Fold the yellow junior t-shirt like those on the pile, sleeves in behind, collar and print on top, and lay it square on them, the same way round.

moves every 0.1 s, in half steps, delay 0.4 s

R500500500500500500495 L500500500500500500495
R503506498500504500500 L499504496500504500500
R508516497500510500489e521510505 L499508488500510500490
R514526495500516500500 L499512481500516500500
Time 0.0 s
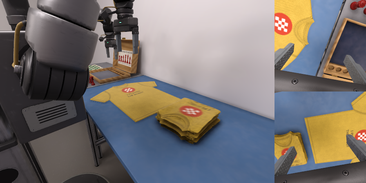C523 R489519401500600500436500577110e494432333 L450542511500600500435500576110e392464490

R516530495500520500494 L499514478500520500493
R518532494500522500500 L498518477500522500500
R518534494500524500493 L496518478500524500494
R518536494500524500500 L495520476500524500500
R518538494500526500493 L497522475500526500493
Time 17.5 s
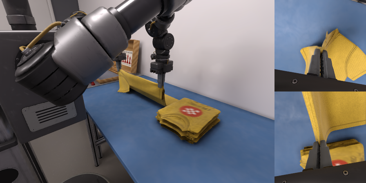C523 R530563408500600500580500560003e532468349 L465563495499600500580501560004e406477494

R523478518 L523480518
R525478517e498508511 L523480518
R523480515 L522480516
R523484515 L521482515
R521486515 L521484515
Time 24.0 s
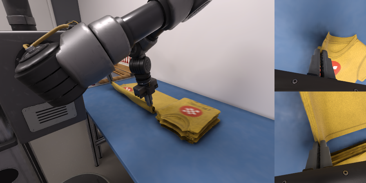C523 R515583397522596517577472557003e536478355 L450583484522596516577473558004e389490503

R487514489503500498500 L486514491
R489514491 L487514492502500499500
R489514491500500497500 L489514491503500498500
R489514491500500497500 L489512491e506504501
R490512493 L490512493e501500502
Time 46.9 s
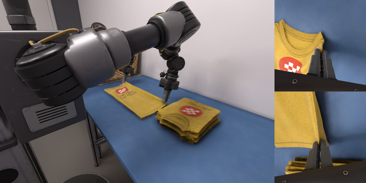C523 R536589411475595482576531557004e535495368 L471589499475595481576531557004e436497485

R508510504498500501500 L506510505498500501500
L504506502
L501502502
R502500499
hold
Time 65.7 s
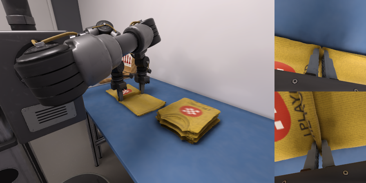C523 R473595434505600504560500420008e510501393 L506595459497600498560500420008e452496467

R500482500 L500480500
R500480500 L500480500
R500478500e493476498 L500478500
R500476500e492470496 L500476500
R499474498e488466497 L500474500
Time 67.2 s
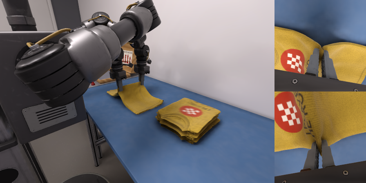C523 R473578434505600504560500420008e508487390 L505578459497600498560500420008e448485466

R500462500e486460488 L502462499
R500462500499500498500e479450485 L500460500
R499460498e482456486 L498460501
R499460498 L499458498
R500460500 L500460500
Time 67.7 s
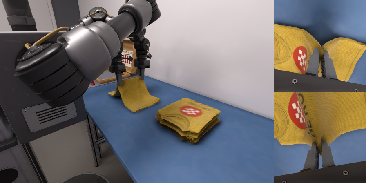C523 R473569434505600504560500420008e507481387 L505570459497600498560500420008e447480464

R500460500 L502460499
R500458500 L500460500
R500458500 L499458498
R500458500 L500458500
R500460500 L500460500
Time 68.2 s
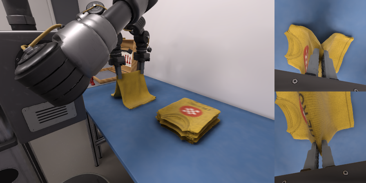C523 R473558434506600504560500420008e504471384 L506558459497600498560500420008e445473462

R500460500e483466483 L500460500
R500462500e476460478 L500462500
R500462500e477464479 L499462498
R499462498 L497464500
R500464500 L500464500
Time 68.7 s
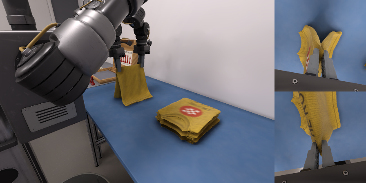C523 R473549434506600504560500420008e502465381 L506549459497600498560500420008e443468458

R500466500 L500466500
R500468500 L500468500
R500470500 L500470500
R500474500 L500474500
R500484500 L500482500
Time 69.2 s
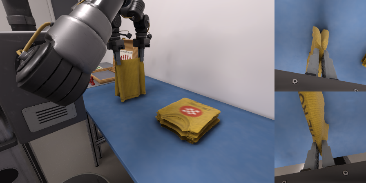C523 R473538434506600504560500420008e497457376 L506538459497600498560500420008e442463454

hold
hold
hold
hold
hold
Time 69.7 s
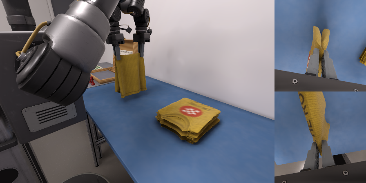C523 R473532434506600504560500420008e495453374 L505532459497600498560500420008e442460450

hold
hold
hold
hold
hold
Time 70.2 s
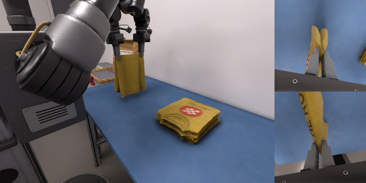C523 R473532434506600504560500420008e495453374 L506532459497600498560500420008e442460450

hold
hold
hold
hold
hold
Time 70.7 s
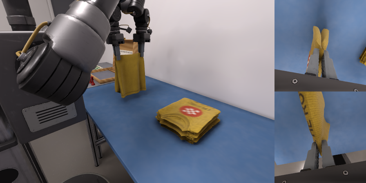C523 R473532434506600504560500420008e495453374 L506532459497600498560500420008e442460450

hold
hold
hold
hold
R503496490501496502500 L499498496501494502500
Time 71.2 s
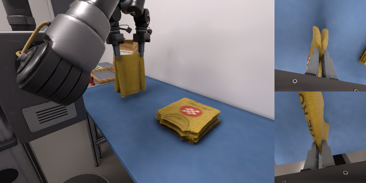C523 R473532434506600504560500420008e495453374 L506532459497600498560500420008e442460450

R506494481501490502500 L501498492501490502500
R510494473503488500500 L501496487503488500500
R510496473503488500500 L499496486503488500500
R509496471501488502500 L498494487501488502500
R509494471501486502500 L498494487501488502500
R510494470501486502500 L497494485502486503500e499490486
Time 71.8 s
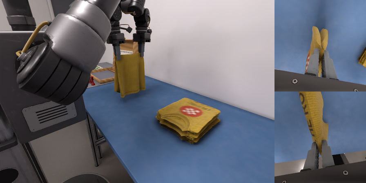C523 R474532432505600505563500423008e497453372 L506532458497600498563501423008e443460449

R512494469501486502500 L497494482502484503500e498488484
R514494468502484503500 L496494481502484503500e497492485
R512494466502484503500 L496494481501484502500e498494487
R514494465501484502500 L494494482501484502500e499494488
R514494465501482502500 L494494482502484503500e502496489
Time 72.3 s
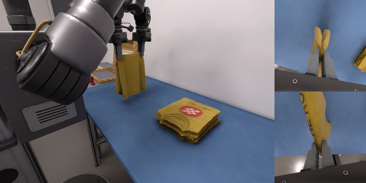C523 R477530425503600507572502431008e504451365 L505531454495600500572503431008e443459446

R514494465502482503500 L493492480502482503500e502494486
R514494465501482504500 L495494476502482503500e499494486
R516494464501482504500 L494494475502482503500e498494487
R515494462502482503500 L492494476502482503500e497492485
R515494462501480502500 L491494477502480503500e497490485
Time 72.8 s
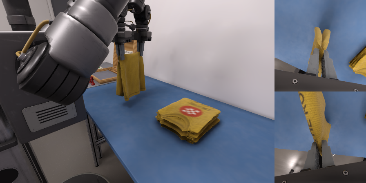C523 R480529417500600509580505441008e511450356 L504529450493600500580506440008e443458443

R515494462501480502500 L490494475501480504500e494492485
R517494463501480504500 L491494474500480503500e496492488
R517494463501480504500 L491494474501480504500
R517494463501480504500 L490496473502478503500
R516496461501480504500 L487496472502478503500e493490490
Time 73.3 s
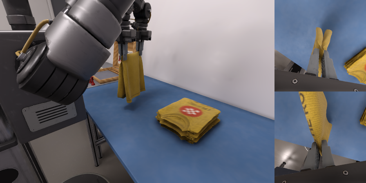C523 R484527407496599510590508457008e519450345 L502528443490600501590509456008e443455439

R515496462500478503500 L486496471501480504500
R516496464500478503500 L486494471501480504500
R516496464501480504500e513504456 L486494471501478504500e492490493
R517496463501480504500 L486496471500478503500e491488494
R516494464501478504500 L485496469501478504500
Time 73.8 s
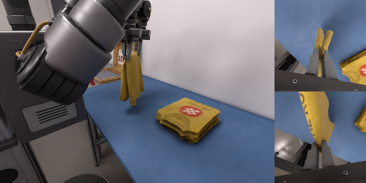C523 R489526397490599510596513474008e525452334 L500527436487599500596512474008e442454436

R514496465500478503500 L482496466501478504500
R514496465500478503500 L484494465500478503500e493492498
R515496467500478503500 L484496467498478504500e492490499
R515496467501478504500 L482496466498478504500e492490499
R512496466499478506500 L481496464499478506500e493494500
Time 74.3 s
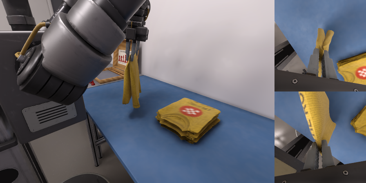C523 R493525388485598508598516492008e529454323 L496526428484599498598516493008e441452434

R512496466498478504500 L483496463501478504500e495496504
R514496468500478503500 L483498463500478503500e498498507
R512498469500478503500 L481498464498478504500e494500509
R512498469498478504500 L481498464498478504500e495498506
R513498471498478504500 L483496463498478504500
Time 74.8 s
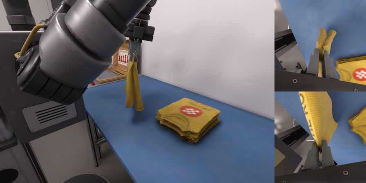C523 R497524379480598505597520511008e532456314 L492524419481598495597520512008e439450434

R512498472498478504500 L482498461498480504500
R510498470498480504500 L483498460498480504500
R509498471498480504500 L483500460498478504500e499502513
R510500473500478503500 L483500460498478504500e497500512
R510500473498478501500 L481500460498480504500
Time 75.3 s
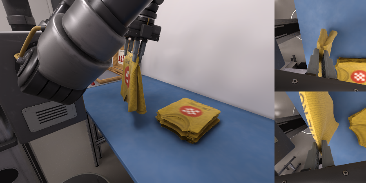C523 R500524371476597500593523530008e532457307 L487524410480597490593523530008e437449436

R508500474497480502500e487488485 L482498461498480504500
R508500474497480502500e480482483 L483498460497480502500
R507498475497480502500e485486486 L483500460497480502500
R505498476498480504500e493492490 L483500460498480504500
R505500476498482504500 L485500462498482504500
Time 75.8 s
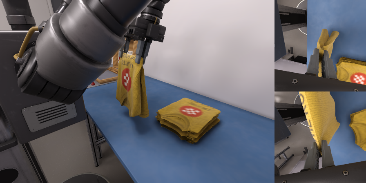C523 R502524364474596495586525545008e532458303 L484524400479597486586526545008e438450439

R507500475497482502500 L485500462497482502500
R506500478498482501500 L485500462498482501500
R503498480498482501500e485486493 L485498462498482501500
R502500479498482501500e480482493 L486498463497482502500
R502500479497484502500e481482494 L486500463497484502500
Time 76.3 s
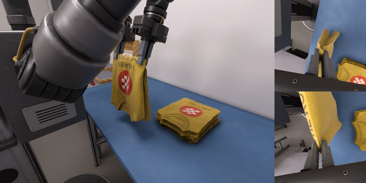C523 R505524357473595488575529560008e529455300 L479524389479596480575529559008e440454442

R503500480497484502500 L487500465497484502500
R503498483498484501500 L490500465497484502500
R503500483498486501500 L488500467497486502500
R500500483498486501500 L488500467498486501500
R500500483498486501500 L489498468498486501500
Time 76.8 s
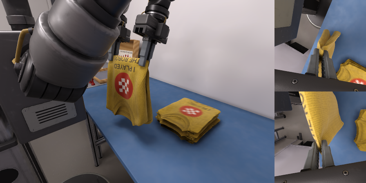C523 R506524352473595482564532570008e526452298 L476524380481595475565531570008e443458444

R501498484497486500500 L489498471498488501500
R501498487497488500500 L490500473497488502500
R500500490498490501500 L491500477498490501500
R500500493498494501500 L495500486498494501500
hold
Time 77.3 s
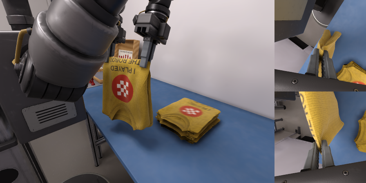C523 R506524347475594477555533577008e525451298 L473524371483594471555533577008e446461444

hold
hold
hold
hold
hold
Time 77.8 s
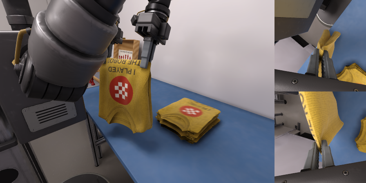C523 R506524345476594475550534580008e524450298 L472524367484594469550534580008e448463443

hold
hold
hold
hold
hold
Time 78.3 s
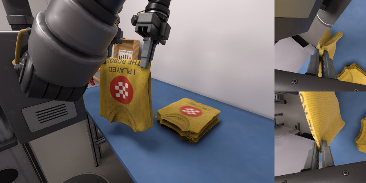C523 R506524345476594475550534580008e524450298 L472524367484594469550534579008e448463443

hold
hold
hold
hold
hold
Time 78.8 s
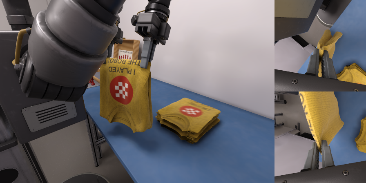C523 R506524345476594475550534580008e524450298 L472524367484594469550534579008e448463443

B502500498
B510500488
L500500500 B524499473
R506502501 B538499457
B549498447
B555497439
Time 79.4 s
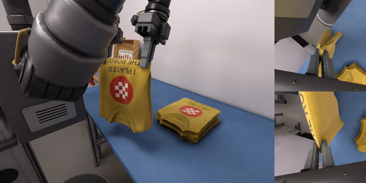C523 R506524345476594475550534580008e524450298 L472524367484594469550534579008e448463443

B556497438
B552497442
L496498496 B545498450
B534499463
B520499479
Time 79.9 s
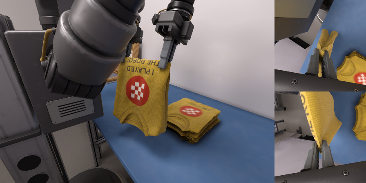C523 R522524341472594479563534570008e530450291 L491524369479594472563535570008e481463447

hold
R490496500 L490496500
L492498502
hold
R506502502
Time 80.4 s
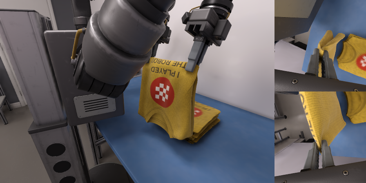C523 R536524334469594484573535559008e536450284 L511524366474594476573535559008e512463446

hold
hold
hold
hold
hold
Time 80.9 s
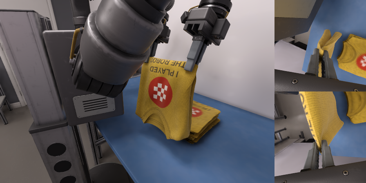C523 R536524335469594484573534559008e536450284 L510524366475594476573534559008e512463446

hold
hold
hold
hold
hold
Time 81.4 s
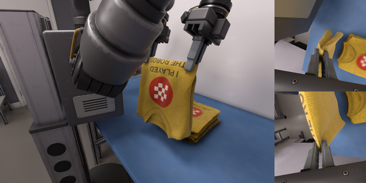C523 R535524335469594484573534559008e536450284 L510524366475594476573534559008e512463446

hold
hold
hold
hold
hold
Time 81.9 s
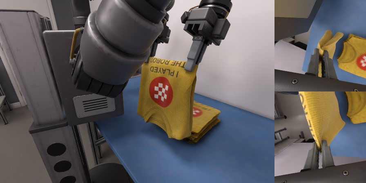C523 R535524335469594484573534559008e536450284 L510524366475594476573534559008e512463446

hold
hold
hold
hold
hold
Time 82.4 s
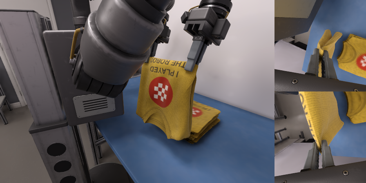C523 R535524335469594484573534559008e536450284 L510524366475594476573534559008e512463446

R502506501 L502506501
R502514501 L502512504498500499500
R503518502 L504516505
R504518505 L504516505
R504516505 L505516503
R504514505 L507514505
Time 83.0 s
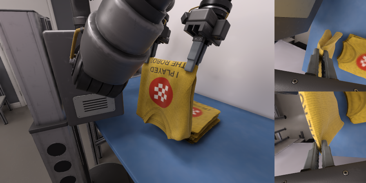C523 R535524335469594484573534559008e537450284 L510524366475594476573534559008e513463446

R507510505 L507512507
R510508507 L509508508
R512506511 L510506510
R514506512 L512506511
R515506513 L515506513
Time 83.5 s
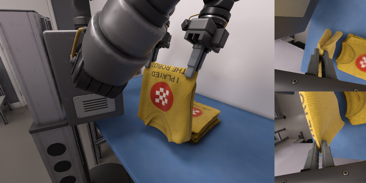C523 R537529336469594484573534559008e540452285 L511529368475594476573535559008e514466448

R517504514 L519504515
R520504516e503492524 L522502518
R522504518e499486529 L522502518
R522502520e496482534 L524502519
R524502522500500500500e502488533 L524504522
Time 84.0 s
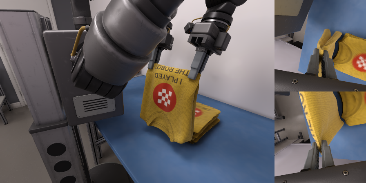C523 R540531338469594484573534559008e542453288 L515531370475594476573535558008e515467450

R525502520 L525504520
R527504521499500502500 L527504521499500502500
R525506520 L527504521
R525506520 L525506520
R524506519 L522508520
